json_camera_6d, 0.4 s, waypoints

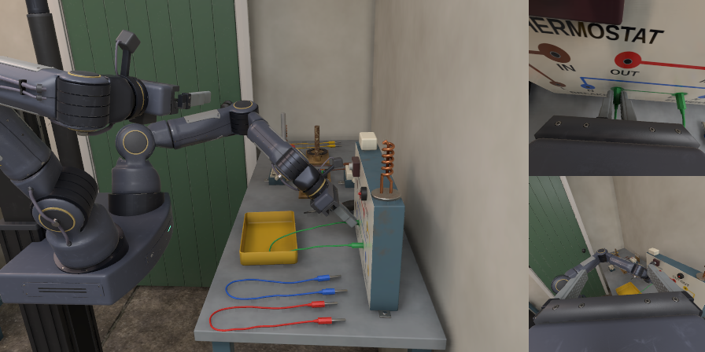R -161 -154 817, 41 -22 88, 90 22 -37, 110. L 233 119 1190, 72 67 18, -10 36 -93, 13. Base. Camera 625, -5 -93 -36
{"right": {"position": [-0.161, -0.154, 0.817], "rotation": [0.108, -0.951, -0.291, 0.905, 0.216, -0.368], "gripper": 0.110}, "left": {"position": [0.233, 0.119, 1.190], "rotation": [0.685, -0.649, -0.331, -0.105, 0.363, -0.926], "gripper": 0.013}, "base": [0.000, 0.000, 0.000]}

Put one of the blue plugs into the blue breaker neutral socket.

{"right": {"position": [-0.161, -0.154, 0.817], "rotation": [0.107, -0.951, -0.291, 0.905, 0.215, -0.368], "gripper": 0.110}, "left": {"position": [0.231, 0.119, 1.188], "rotation": [0.690, -0.642, -0.333, -0.112, 0.360, -0.926], "gripper": 0.028}, "base": [0.000, 0.000, 0.000]}
